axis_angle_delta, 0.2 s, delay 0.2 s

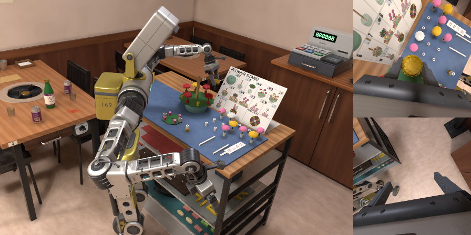R 363 -486 219, 37 21 -91, 49 -87 0, 110. L 470 481 235, 37 -21 -90, -50 -86 0, 48. Base. Camera 221 -1285 1000, 1 86 -51, 100 3 7

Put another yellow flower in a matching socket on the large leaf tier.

right position: 0.0 0.0 0.0
left position: -0.5 3.5 1.7; rotation: 0.01 0.01 -1.00 16.4; gripper: 3.8
base: 0.0 0.0 0.0
